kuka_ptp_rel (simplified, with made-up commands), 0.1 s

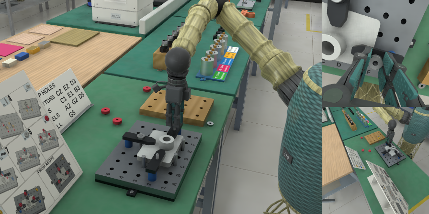R joints 140 56 52 131 -67 -78 -88, 531 -229 124, 0 0 -100, -48 -88 0, 24. Torso joints 583. Base. Camera 788 909 815, -16 -86 -48, -99 16 3

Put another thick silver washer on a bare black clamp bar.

GRIP(18.4)
